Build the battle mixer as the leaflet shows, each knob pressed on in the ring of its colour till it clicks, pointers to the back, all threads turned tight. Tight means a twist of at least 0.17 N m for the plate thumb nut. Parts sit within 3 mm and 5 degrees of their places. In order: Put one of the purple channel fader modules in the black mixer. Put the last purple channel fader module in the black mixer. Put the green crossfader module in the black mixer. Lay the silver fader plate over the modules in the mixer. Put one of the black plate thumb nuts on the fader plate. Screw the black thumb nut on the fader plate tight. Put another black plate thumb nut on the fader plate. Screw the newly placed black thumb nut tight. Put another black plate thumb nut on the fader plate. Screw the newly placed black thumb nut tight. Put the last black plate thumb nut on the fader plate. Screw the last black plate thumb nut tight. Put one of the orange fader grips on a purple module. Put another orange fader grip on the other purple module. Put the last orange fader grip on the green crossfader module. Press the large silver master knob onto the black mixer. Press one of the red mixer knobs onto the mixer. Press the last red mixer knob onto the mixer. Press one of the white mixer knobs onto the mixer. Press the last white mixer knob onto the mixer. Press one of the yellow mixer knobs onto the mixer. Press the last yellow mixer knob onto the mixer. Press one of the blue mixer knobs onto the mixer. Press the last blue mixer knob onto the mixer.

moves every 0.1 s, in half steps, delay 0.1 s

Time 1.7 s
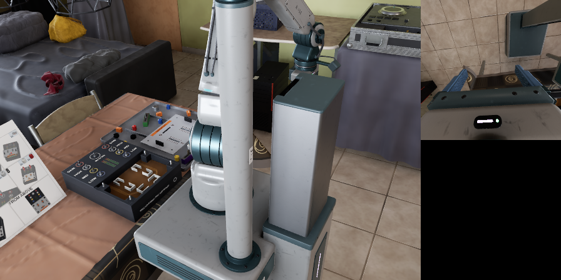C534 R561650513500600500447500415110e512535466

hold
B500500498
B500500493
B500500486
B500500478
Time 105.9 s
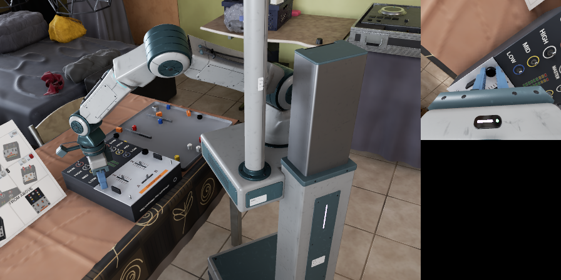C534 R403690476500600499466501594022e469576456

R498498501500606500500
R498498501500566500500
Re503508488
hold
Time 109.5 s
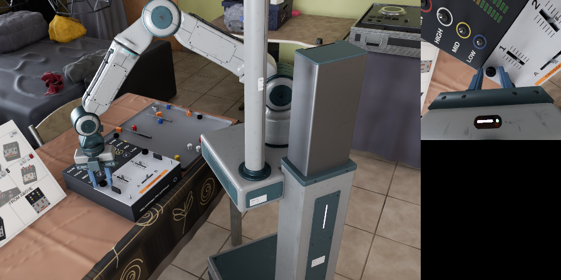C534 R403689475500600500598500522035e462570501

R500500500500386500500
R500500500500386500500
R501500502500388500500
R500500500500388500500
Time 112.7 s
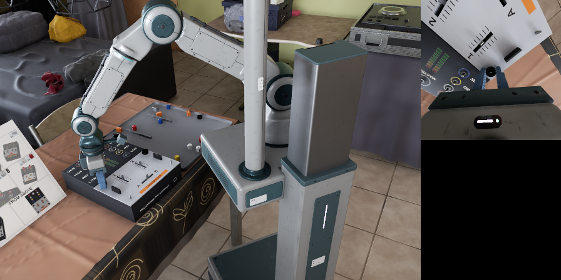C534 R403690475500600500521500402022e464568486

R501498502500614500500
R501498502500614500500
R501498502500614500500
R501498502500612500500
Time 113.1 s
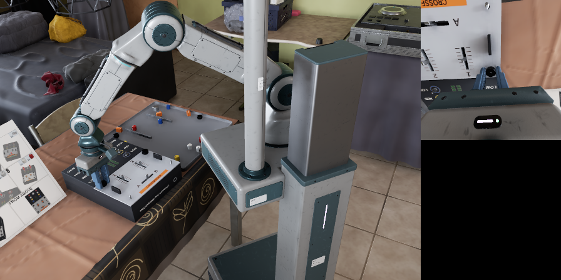C534 R403690475500600500439500421022e465568477

R500498500500612500500
R500498500500614500500e510512454
R500498500500614500500
R500498500500614500500
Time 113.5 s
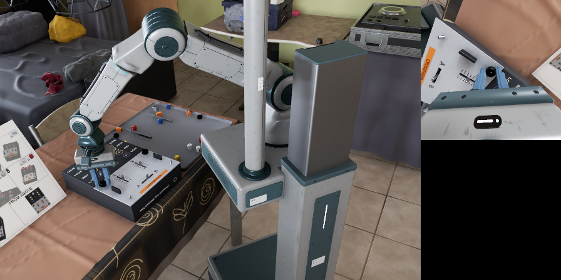C534 R403690476501600500400500495022e466570468

R500498500500614500500
R500498500500612500500
R498498501500612500500e510520458
R498498501500614500500
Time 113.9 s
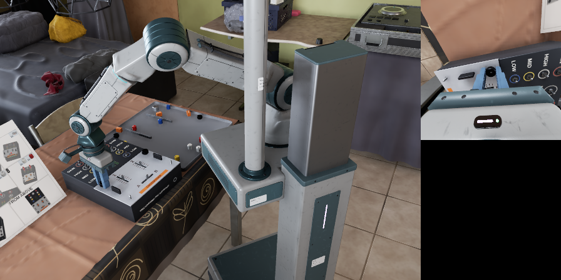C534 R403690476501600499431501573022e468574460

R498498501500614500500
R498498501500614500500
R498498501500606500500
R498498501501566502500
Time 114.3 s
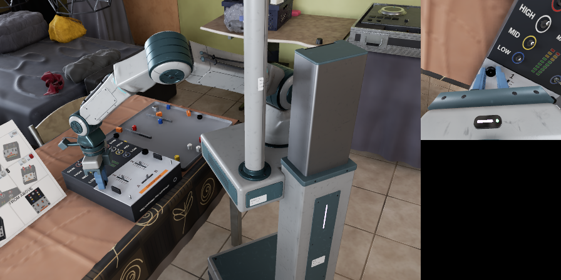C534 R403690476500600499510501599022e469579452

hold
hold
hold
R498498501500498500513
hold
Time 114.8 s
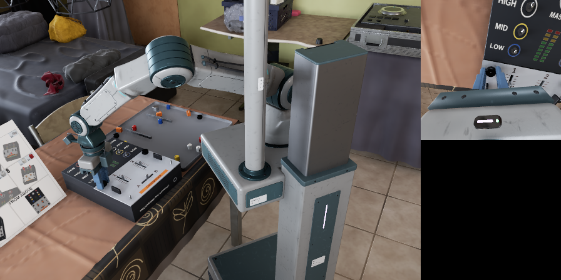C534 R403690476500600500529500596022e470580449

hold
R503500501
R503500501500474500500e501498502
R501500502500428500500
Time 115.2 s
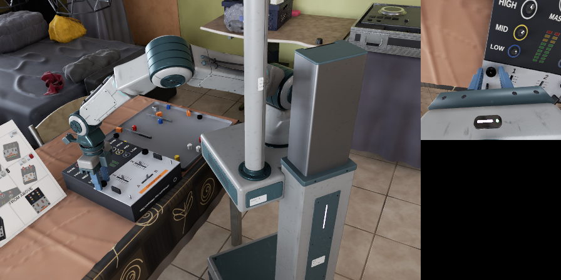C534 R403690476500600500526500596035e470580450

R501500502502396499500
R500500500502388499500
R502500499500386500500
R502498499500386500500
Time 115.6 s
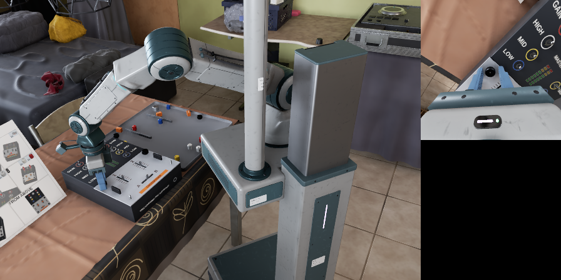C534 R403690476500600500453500588035e468575457

R500498500500386500500e493482534
R500500500500386500500
R500500500500388500500
R501500502500388500500
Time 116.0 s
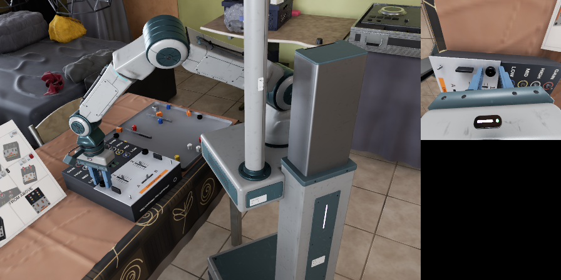C534 R403690475500600500405500531035e467572463

R501498502500386500500
R500498500500386500500
R500500500502386499500
R500500500502386499500
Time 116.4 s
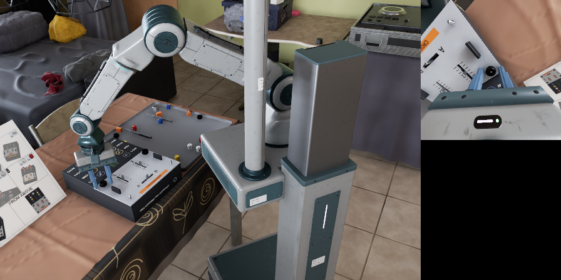C534 R403690476500600500415500448035e466569472

R502500499500388500500e494494536
R503498501500388500500
R500500500500386500500
R500500500500386500500
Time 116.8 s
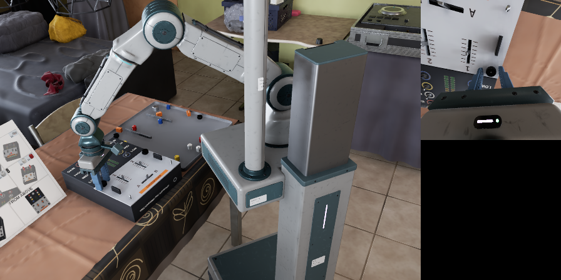C534 R403690475500600500495500400035e464568483

R500500500502388499500
R500498500502388499500
R500500500499386498500
R501500502499386498500
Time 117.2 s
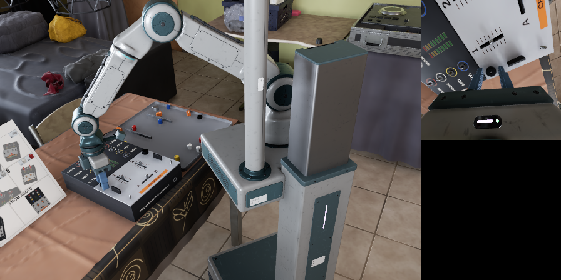C534 R403690475500600500565501424035e463568490

R501500502500386500500
R502500499500386500500e495506533
R502500499500388500500
R500500500500388500500
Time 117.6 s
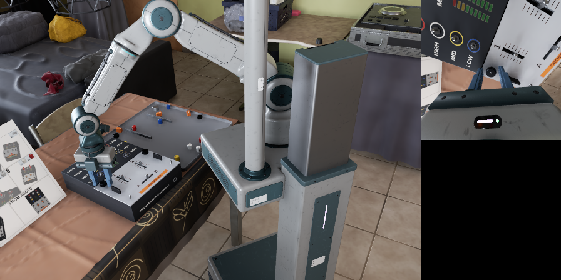C534 R403690475500600500600500501035e462569500

R501500502500386500500
R500500500500386500500
R500500500500386500500
R500500500500388500500
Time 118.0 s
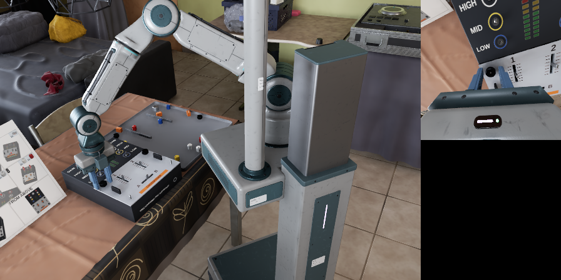C534 R403689475500600500556500583035e460573511

R500500500500388500500
R502500499500386500500
R503500501500412500500
R501500502500458500500
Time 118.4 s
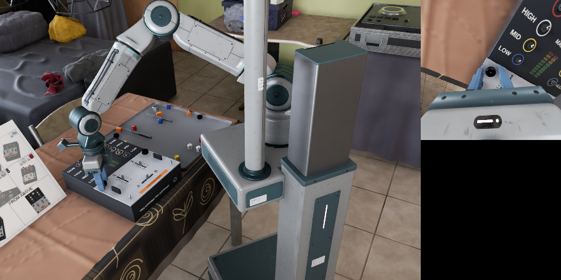C534 R403689475500600500476500597035e459578519

hold
hold
hold
R500500500500500500465
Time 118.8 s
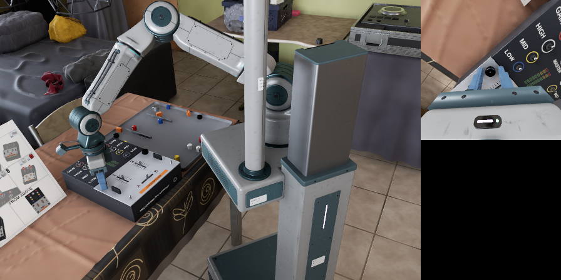C534 R403689475500600500466500594035e459578519

hold
hold
hold
R501500502500526500500
